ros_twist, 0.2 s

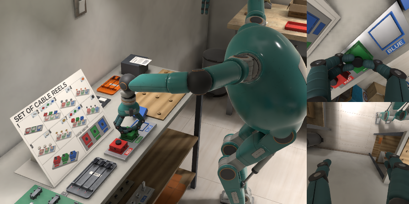R 334 -508 275, 0 0 -100, 0 100 0, 126, tips 0 -75 146, 12 74 147, -12 74 147. L 505 469 42, 1 0 -100, -84 -54 -1, 16, tips 0 19 128, 12 -15 131, -12 -15 130. Base. Camera 58 1808 1058, 21 -82 -53, -97 -25 0

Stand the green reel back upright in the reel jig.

right_twist: {linear: {x: 0.000, y: 0.000, z: 0.000}, angular: {x: 0.00, y: 0.00, z: 0.00}}
right_gripper: {position: 0.126}
right_thumb: {thumb_x: 0.000, thumb_y: 0.000, thumb_z: 0.000}
right_index: {index_x: 0.000, index_y: 0.000, index_z: 0.000}
right_middle: {middle_x: 0.000, middle_y: 0.000, middle_z: 0.000}
left_twist: {linear: {x: 0.002, y: 0.001, z: -0.011}, angular: {x: 0.00, y: 0.00, z: 0.00}}
left_gripper: {position: 0.002}
left_thumb: {thumb_x: 0.000, thumb_y: 0.013, thumb_z: 0.007}
left_index: {index_x: 0.000, index_y: -0.017, index_z: 0.007}
left_middle: {middle_x: 0.000, middle_y: -0.009, middle_z: 0.004}
cmd_vel: {linear: {x: 0.000, y: 0.000}, angular: {z: 0.00}}
